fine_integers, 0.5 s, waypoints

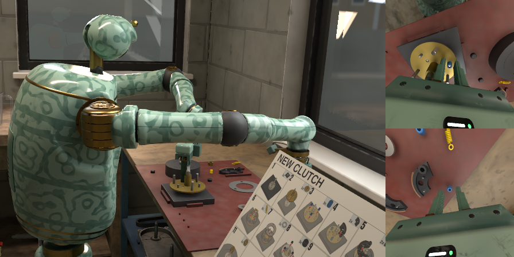R 660 -203 41, 0 0 -100, 70 71 0, 28. L 378 -18 57, 0 0 -100, 49 87 0, 20. Base. Camera -57 -1375 571, 31 92 -24, 95 -30 5
66044,-20327,4071,-11919,-29052,23,2846,37767,-1820,5675,8035,30369,29,2029,0,0,0

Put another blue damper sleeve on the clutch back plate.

66045,-20357,2156,-11893,-29075,17,2846,37883,-1856,9779,8042,30330,133,2029,22,19,12
